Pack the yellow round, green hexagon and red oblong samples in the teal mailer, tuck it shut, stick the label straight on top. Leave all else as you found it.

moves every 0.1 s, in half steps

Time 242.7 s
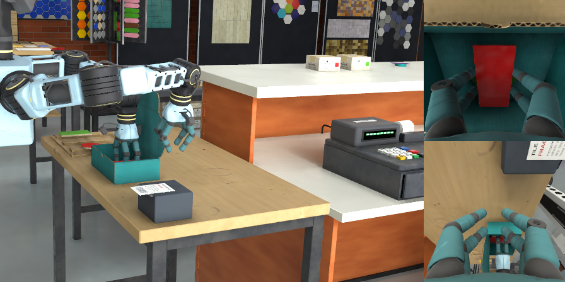C514 R478613688488597523411500454024t519480631i519520631m481520631r481480631e436561616 L438645748500600500455500589055t519535631i519464631m481464631r481535631e385574802

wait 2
Lt500493499i500512498m500512498r500488498
L497494500t500498500i500504500m500504500r500496500
L497476500t500501500i500499500m500499500r500501500
L496454501t500503500i500497500m500497500r500503500
L490430504t500505500i500495500m500495500r500505500
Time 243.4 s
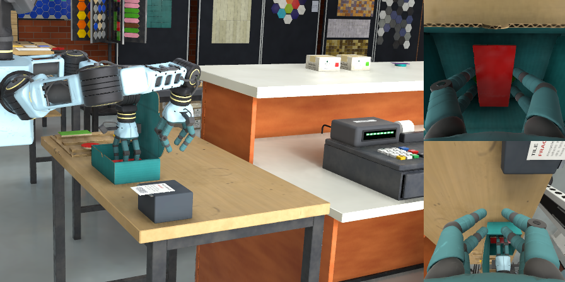C514 R478613689488597523411500454024t519480631i519520631m481520631r481480631e436561616 L438642748500600500455500589058t519537631i519462631m481462631r481537631e385573802

L483416505t500507500i500493500m500493500r500507500e487456510
L479418507t500505500i500495500m500495500r500505500
L480430505i500498500
L484456504
hold
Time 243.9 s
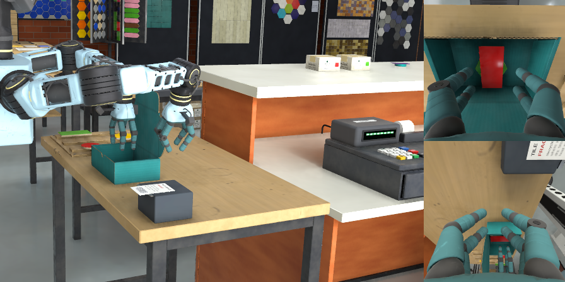C514 R478613688488597523411500454024t519480631i519520631m481520631r481480631e437561616 L435628749501600500455500589070t519543631i519457631m481457631r481543631e382565805

hold
hold
hold
R496494501 L496496501
R497482500e503484503 L496484501e501486499
R497466500e503466503 L497466500e501468499
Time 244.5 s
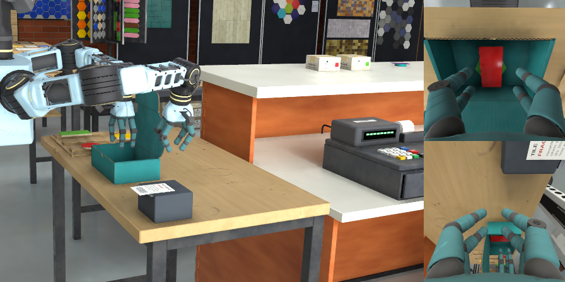C514 R478612688488597523411500454024t519480631i519520631m481520631r481480631e436560616 L434626749500600500455500589070t519543631i519457631m481457631r481543631e382565805

R497448500e503448503 L499448501e503448497
R496434501e501438504 L497434500e501440499
R496430501e501438504 L496430501e501438499
R496430501e501438504 L496432501e501440499
R499438501e501442504 L499438501e501442499
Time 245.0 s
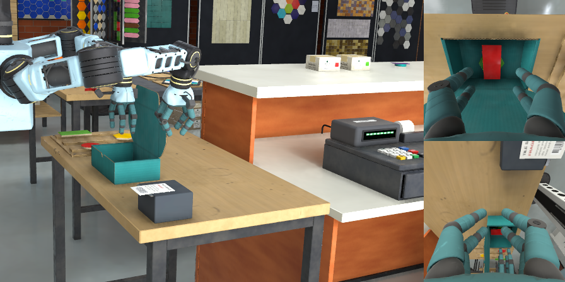C514 R478600688488597523411500454024t519480631i519520631m481520631r481480631e436549616 L434614749500600500455500589070t519543631i519457631m481457631r481543631e382553805

R499442501e501444504 L499444501e503446497
R499448501e503448503 L499448501e503450497
R496454501e503448503 L497456500e501452499
R496468501e501458501 L496470501e503464500
hold
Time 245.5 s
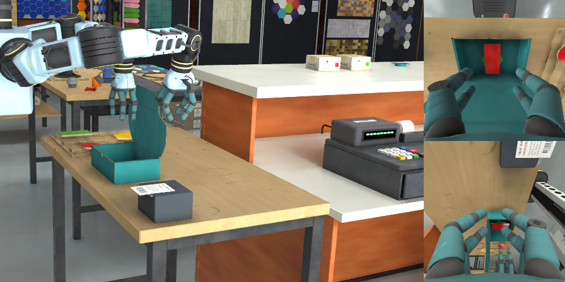C514 R478590689488597523411500454024t519480631i519520631m481520631r481480631e436538616 L435604749500600500455500589070t519543631i519457631m481457631r481543631e382542805

R497494500
hold
hold
hold
hold
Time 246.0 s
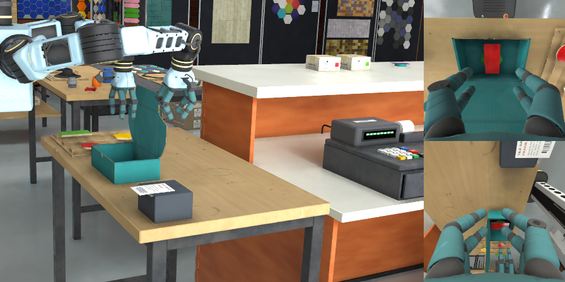C514 R478589688488597523411500454024t519480631i519520631m481520631r481480631e436537616 L435603749500600500455500589070t519543631i519457631m481457631r481543631e382541805

B495499500
L497498500 B482498500
B465497500
B453497501
B450496501
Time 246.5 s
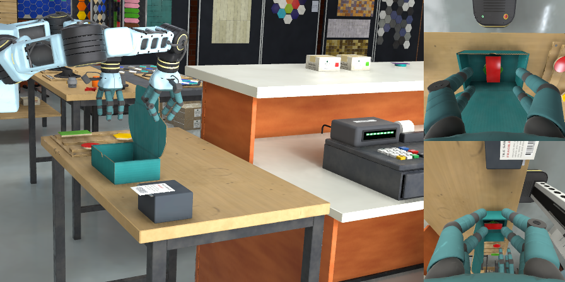C514 R469589683488597523411500454024t519480631i519520631m481520631r481480631e426537609 L425603743500600500455500589070t519543631i519457631m481457631r481543631e371541799

B456496500
B470497500
hold
hold
hold
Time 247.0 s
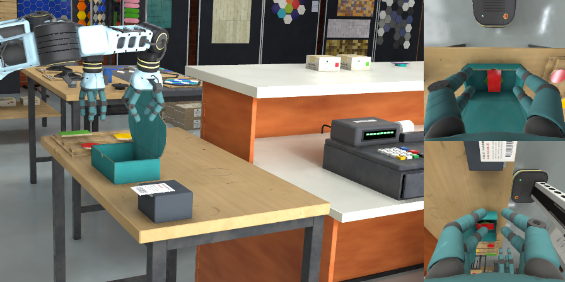C514 R458589676488597523411500454024t519480631i519520631m481520631r481480631e416537603 L414603736500600500455500589070t519543631i519457631m481457631r481543631e360541792

hold
hold
hold
hold
hold
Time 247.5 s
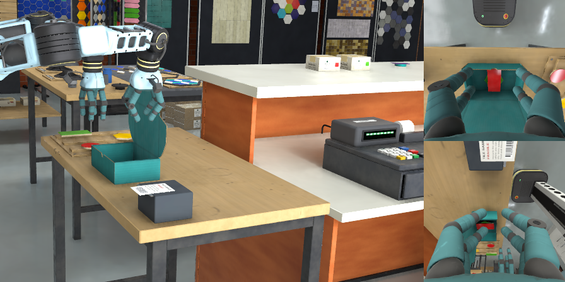C514 R457589675489597523411501454024t519480631i519520631m481520631r481480631e416537603 L413603736501600500455500589070t519543631i519457631m481457631r481543631e361541792

hold
hold
hold
hold
hold
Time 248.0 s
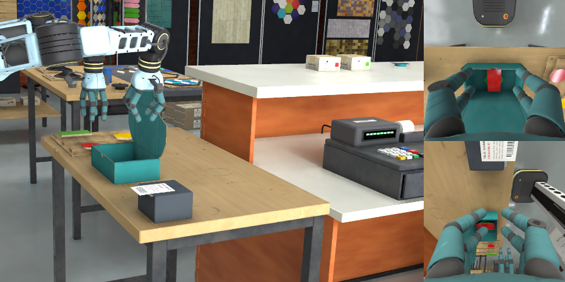C514 R457589676488597523411500454024t519480631i519520631m481520631r481480631e416537603 L413603736500600500455500589070t519543631i519457631m481457631r481543631e361541792

R510508527 L501500533500512497500t500491500i500508500m500507500r500492500
R526520555 L506500569501526496500t500488500i500512500m500511500r500488500
R540532587 L510500608501540493500t500488500i500512500m500511500r500488500
R548538604 L511500629503548492500t500488500i500512500m500512500r500488500
R551542612e550498619 L513498639503552492500t500488500i500512500m500512500r500488500
